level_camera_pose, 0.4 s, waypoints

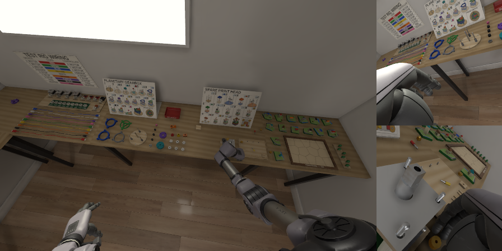R 335 945 333, 0 100 0, 99 0 13, 26, tips 15 26 125, 22 67 125, 5 67 125, -11 40 66, -27 38 59. L -380 690 -34, 0 100 0, 47 0 -88, 96, tips 15 12 123, 26 -105 124, 5 -106 125, -16 -106 122, -40 -102 103. Base. Head -28 58. Camera 961, 0 85 53, 100 0 0
R584736333500600500599500513026t500500500i500500500m500500500r500500500l500500500 L405672241500600500547500412096t500500500i500500500m500500500r500500500l500500500 B500500500 E500500

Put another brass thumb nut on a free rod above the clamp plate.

R584736333500600500599500513014t500507500i500495500m500495500l500500499 L405673242
